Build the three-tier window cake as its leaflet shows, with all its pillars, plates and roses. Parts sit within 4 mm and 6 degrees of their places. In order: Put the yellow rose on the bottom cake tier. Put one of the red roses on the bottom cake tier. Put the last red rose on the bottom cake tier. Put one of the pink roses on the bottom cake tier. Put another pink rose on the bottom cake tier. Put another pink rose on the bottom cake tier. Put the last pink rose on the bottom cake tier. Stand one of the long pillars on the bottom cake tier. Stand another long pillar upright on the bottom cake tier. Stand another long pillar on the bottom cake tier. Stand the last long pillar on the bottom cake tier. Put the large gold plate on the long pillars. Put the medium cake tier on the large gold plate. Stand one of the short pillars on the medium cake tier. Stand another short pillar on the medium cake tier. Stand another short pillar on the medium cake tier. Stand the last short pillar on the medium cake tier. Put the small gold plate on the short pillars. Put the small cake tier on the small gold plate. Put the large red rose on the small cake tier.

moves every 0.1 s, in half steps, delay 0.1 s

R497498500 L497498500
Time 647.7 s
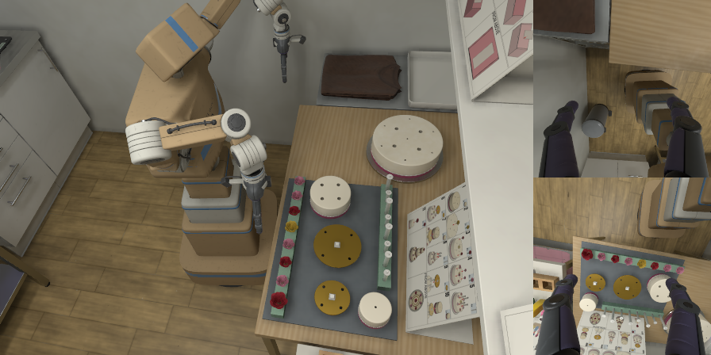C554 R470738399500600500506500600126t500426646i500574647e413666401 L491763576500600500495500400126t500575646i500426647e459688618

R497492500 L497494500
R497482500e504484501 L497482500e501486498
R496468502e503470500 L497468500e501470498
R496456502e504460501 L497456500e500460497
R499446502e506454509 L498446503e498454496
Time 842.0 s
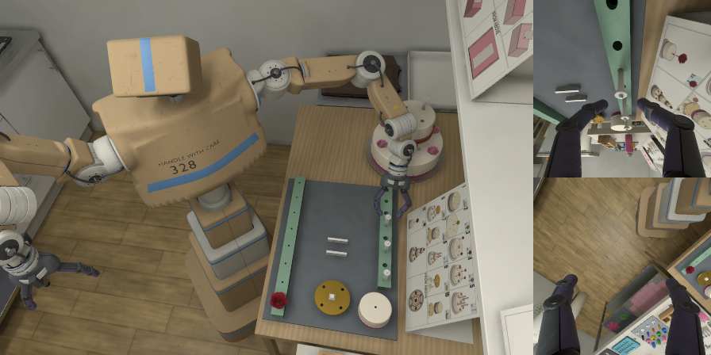C554 R361707333500600500588500548126t500426646i500574647e333636382 L571799421486585449597501475040t500529646i500472646e554707496

L496528502t500496500
L499534502t500496500i500505500
L499532502t500496500
L497518500t500496500i500505500
L496504502t500496500i500505500
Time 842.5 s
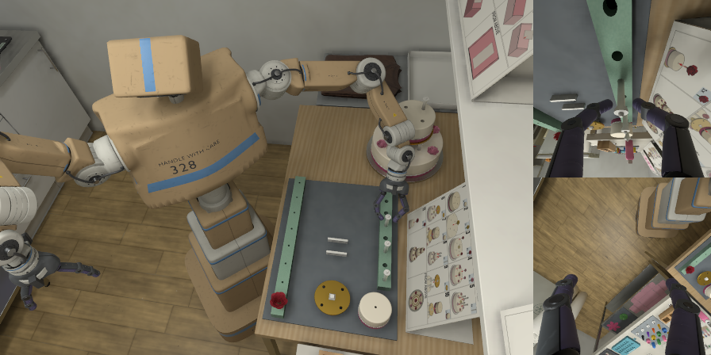C554 R361707333500600500588500548126t500426646i500574647e333636382 L571807421486585449597501475026t500522646i500480646e554711493

Lt500496500i500505500
Lt500496500i500505500
Lt500496500i500505500
Lt500496500i500505500
Lt500496500i500505500
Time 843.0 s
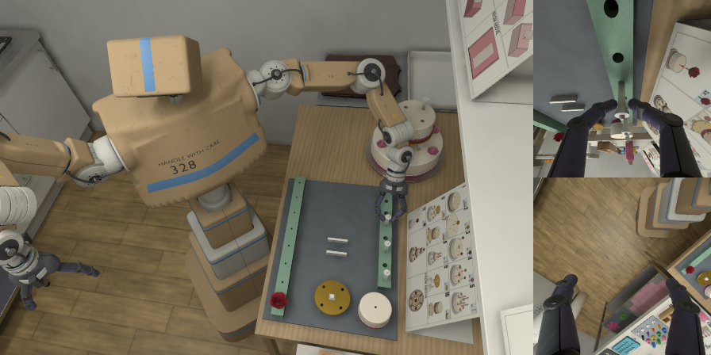C554 R361707333500600500588500548126t500426646i500574647e333636382 L571807422486585449597501475012t500516646i500487646e554711493

Lt500496500i500505500
Lt500499500i500502499
Lt500496498i500508496
Lt500492496i500513493
Lt500490496i500515493
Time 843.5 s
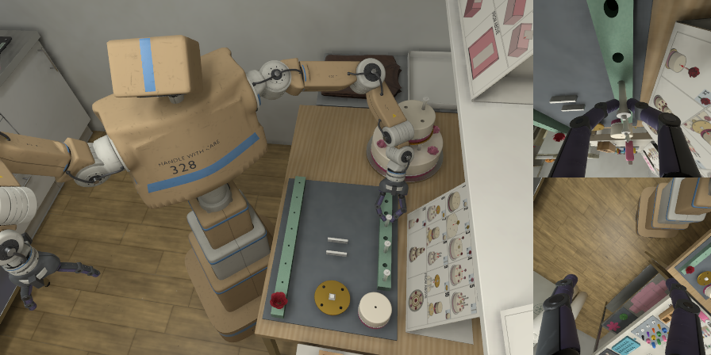C554 R361707333500600500588500548126t500426646i500574647e333636382 L571807422486585449597501476007t500514645i500490646e554711493

hold
hold
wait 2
L499490502
L499472502
L499452502
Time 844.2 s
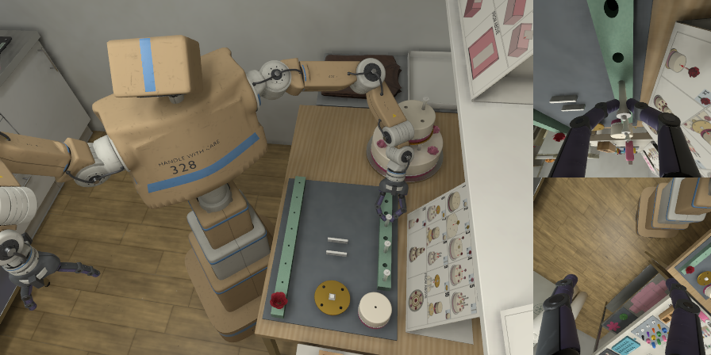C554 R361707333500600500588500548126t500426646i500574647e333636382 L571806422486585449597501476007t500513645i500490646e554710494

L499436504
L503426512500496500500
L512420531500490500500
L523420550500486500500
L531426566500482500500
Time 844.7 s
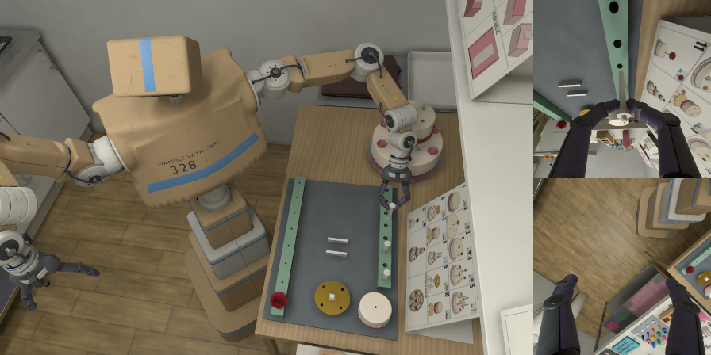C554 R361707333500600500588500548126t500426646i500574647e333636382 L573788426490585448598500481007t500513645i500490646e552700506

L535436576499478502500
L537442580499476502500
L537446580500476500500
L537448580502476501500e471482548
L537448580500478500500e470488543
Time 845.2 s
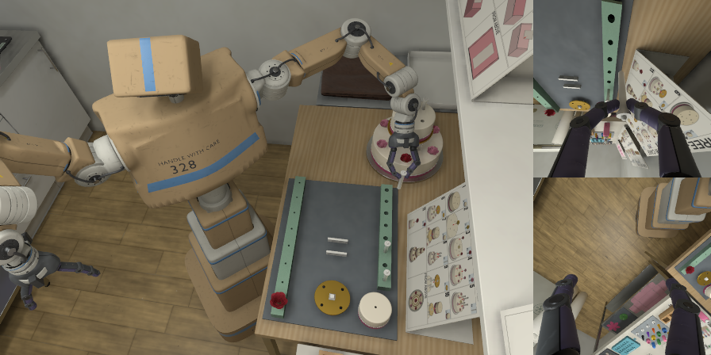C554 R361707333500600500588500548126t500426646i500574647e333636382 L584772447501585447600500502007t500513645i500490646e544692522

L539446582500478500500
L539446582500476500500
L536448582502476501500
L536448582502476501500
L537448580500476500500
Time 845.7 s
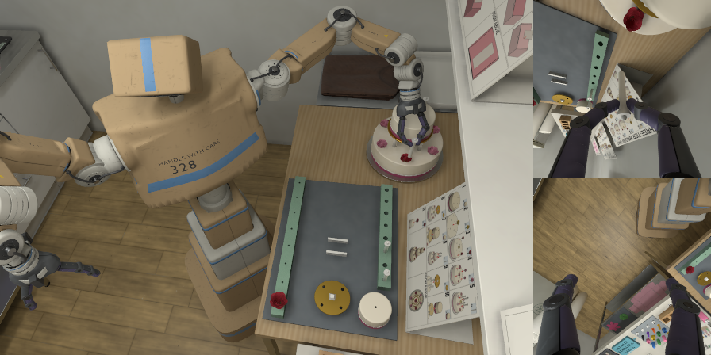C554 R361707333500600500588500548126t500426646i500574647e333636382 L595758469512585449597501524007t500513645i500490646e536688530

L537448580500476500500
L537450580501478498500
L537456578501480498500
L531468571500486500500
L525484556500490500500
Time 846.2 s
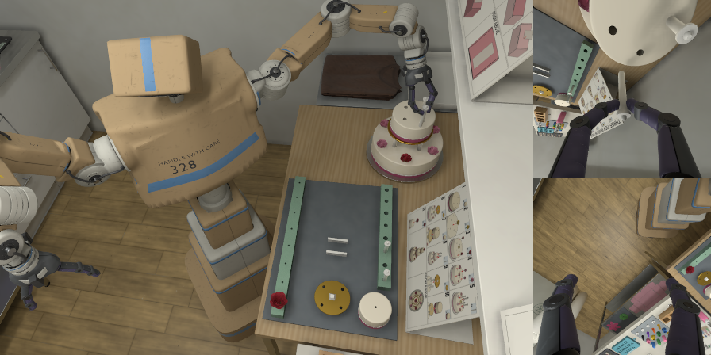C554 R361707333500600500588500548126t500426646i500574647e333636381 L606746491523585452590500544007t500513645i500490646e535682530

L515504534
L505514514
L499508504
hold
hold
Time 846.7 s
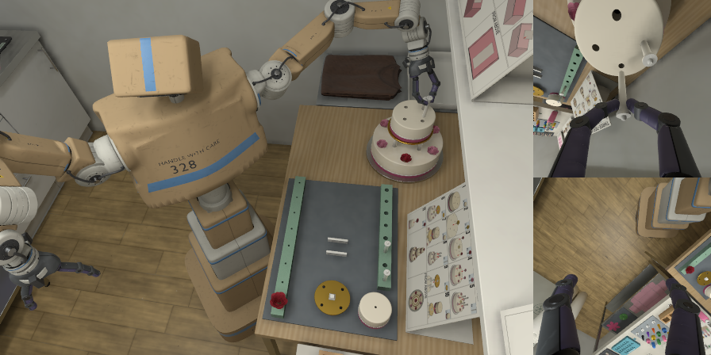C554 R361707333500600500588500548126t500426646i500574647e333636381 L609747498524585453589501546007t500513645i500490646e536682529

hold
hold
L496506499502500497500
L494516498
L496520499501500498500t500490496i500513495
L497520500501500498500
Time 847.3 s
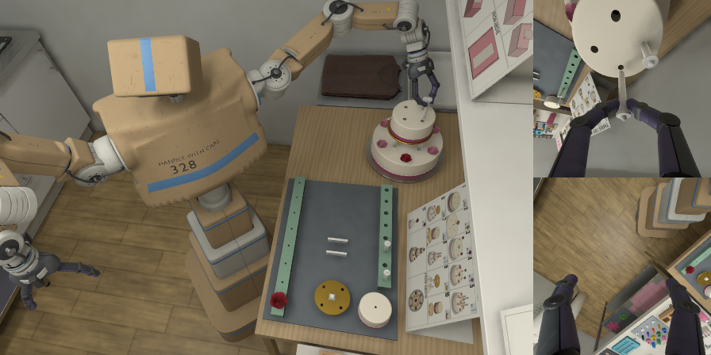C554 R361707333500600500588500548126t500426646i500574647e333636381 L609750497525585454589499546007t500513645i500490646e535684530

L497520500
L496520499
L497526500
L496534502
L498534503
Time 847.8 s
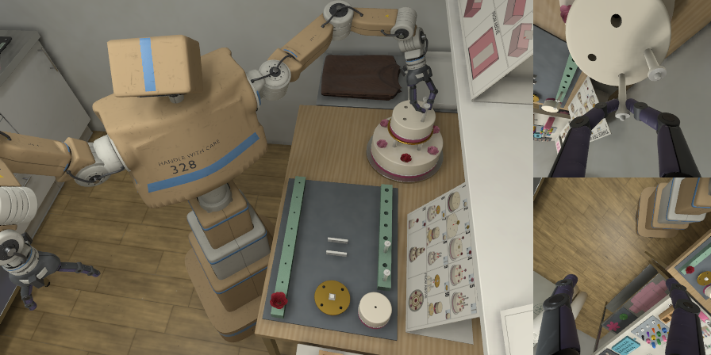C554 R361707333500600500588500548126t500426646i500574647e333636381 L609759497526585454589498546007t500512645i500489646e536687531

L498528503e503520500
L497514500t500491496i500515494
hold
hold
hold
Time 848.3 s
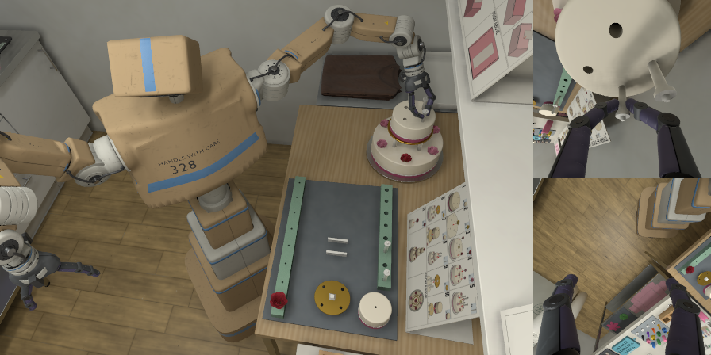C554 R361707333500600500588500548126t500426646i500574647e333636382 L609763497526585454589498546006t500512645i500489646e536690531

Lt500493497i500511495
L499498502t500498499i500504499
Lt500501500i500499500
Lt500503500i500497500
Lt500505500i500495500
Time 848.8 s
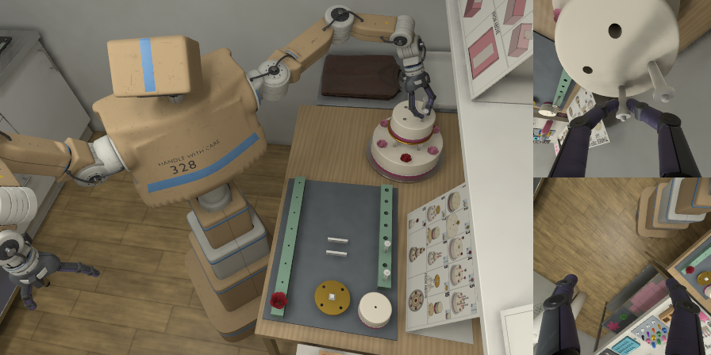C554 R361707333500600500588500548126t500426646i500574647e334636381 L609763497526585454589498546012t500515645i500487646e536690531

L496492499t500517500i500481500
L496474499t500513500i500484500
L496456499t500508500i500489500
L496452492
L496458479500502500500
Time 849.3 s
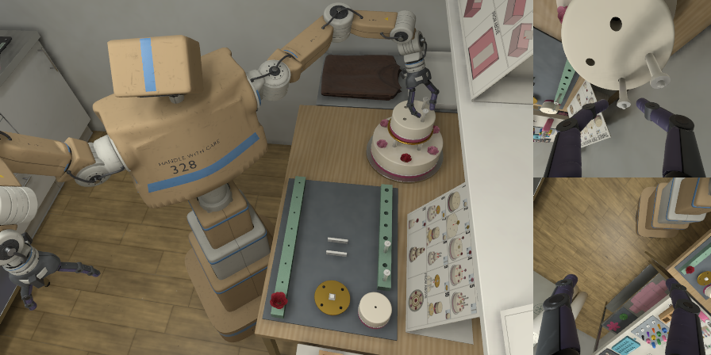C554 R361707333500600500588500548126t500426646i500574647e333636382 L609756496526585454589498546041t500529645i500471647e535687531

L495480451500506500500
L495502424500510500500
L494520405499516502500
L491528398499520502500
L488534396500522500500
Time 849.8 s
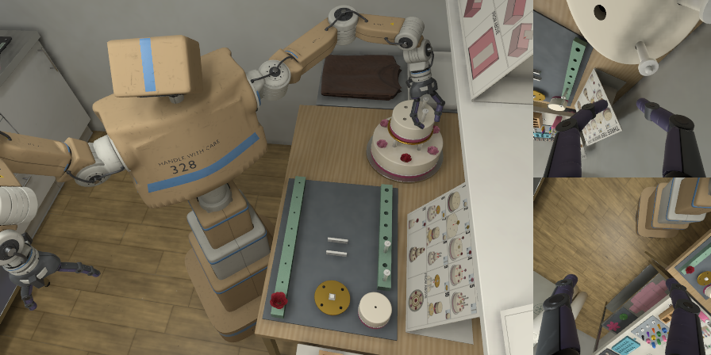C554 R361707333500600500588500548126t500426646i500574647e334636381 L608758476520585452593499536042t500529646i500471647e541689525

L486534399498522499500
L480536400498522499500
L475536401500520500500
L469534404500520500500
L465534406497522500500
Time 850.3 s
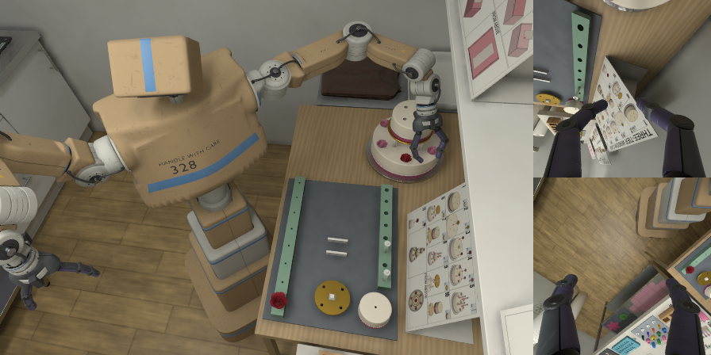C554 R361707333500600500588500548126t500426646i500574647e333636382 L602769445508585448599499514042t500529646i500471647e549696512

L458536406499522502500
L453536412500520500500
L446536412498522499500
L442536414498522499500
L439536419500520500500
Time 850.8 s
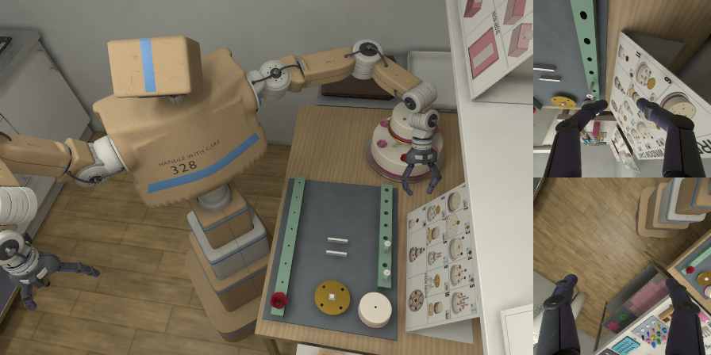C554 R361707333500600500588500548126t500426646i500574647e333636382 L590779423498585447600500496042t500529646i500471647e554703498

L433534422500520500500
L429536424500522500500e508520443
L431536428500520500500e505522441
L435540431500518500500
L439546439499514502500
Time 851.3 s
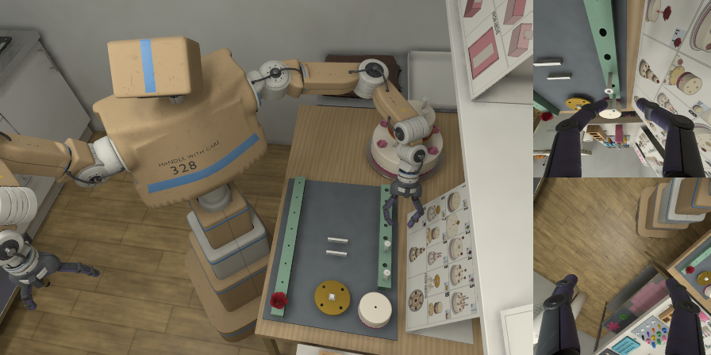C554 R361707333500600500588500548126t500426646i500574647e333636382 L572791403488585449597500477042t500529646i500471647e555710483

L460542463498508499500
L479536484
L492520497500500500500
hold
hold
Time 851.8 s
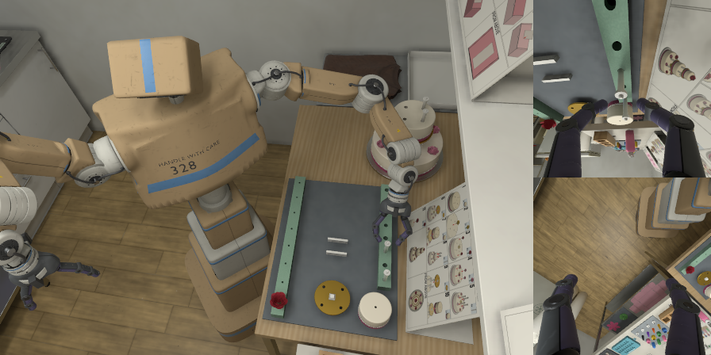C554 R361707333500600500588500548126t500426646i500574647e333636382 L566799397486585449596501474042t500529646i500471647e554715478

hold
L497512500t500496500i500505500
L496530499
L494536501t500496500i500505500
L498532503t500496500i500505500
L498516503t500496501i500505500
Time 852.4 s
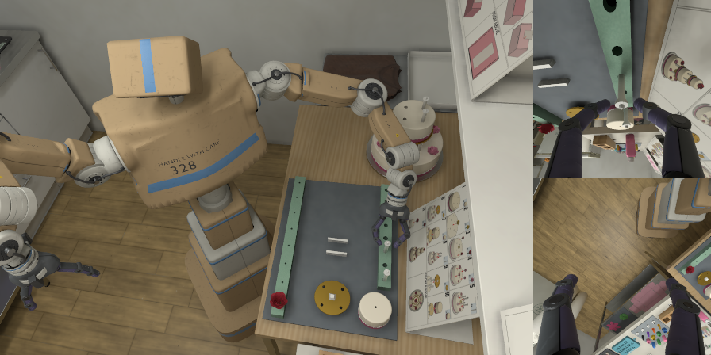C554 R361707333500600500588500548126t500426646i500574647e333636382 L566805397485585450596501473032t500525645i500476646e553719475

L499504502t500496501i500505500
L499498502t500496500i500505500
Lt500494500i500505500
Lt500495500i500505500
Lt500495500i500505500
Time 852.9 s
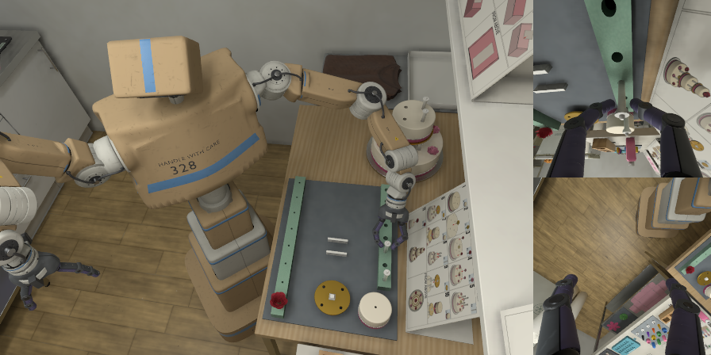C554 R361707333500600500588500548126t500426646i500574647e333636382 L566807397486585449596501474017t500517646i500484647e553719475

Lt500495500i500505500
Lt500495500i500505500
Lt500499500i500501500
Lt500496498i500507497
Lt500492496i500513494
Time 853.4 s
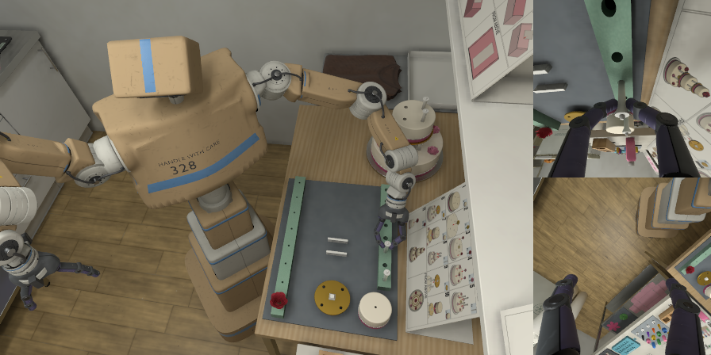C554 R361707333500600500588500548126t500426646i500574647e333636382 L566807397486585449596500474009t500513647i500487647e553719475

Lt500489495i500516492
hold
Li500516493
hold
hold
